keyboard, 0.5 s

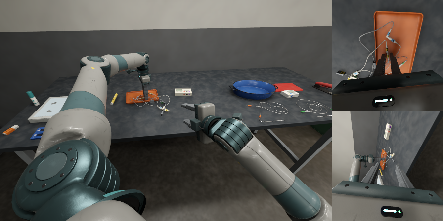R 84 377 467, -32 41 85, 12 91 -39, 60. L -139 520 827, 0 100 0, -35 0 94, 17. Camera 1388, 0 61 79, 100 0 0

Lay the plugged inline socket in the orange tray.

L> r87 s25 z43
